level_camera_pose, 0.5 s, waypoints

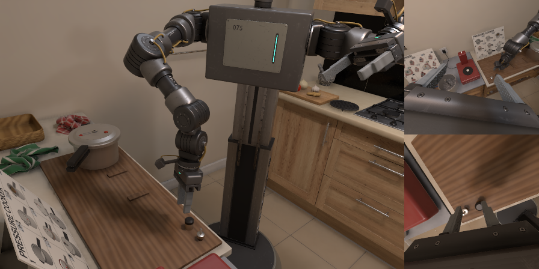R -25 614 742, -7 98 -18, -39 14 91, 44. L 318 162 650, -79 51 -33, -20 30 93, 110. Base. Camera 1584, 2 45 89, 100 -5 0
R494654436493598482461514591044 L579541413421551467480530593110 B500500500

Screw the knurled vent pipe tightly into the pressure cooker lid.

R507661428500600499450500587044
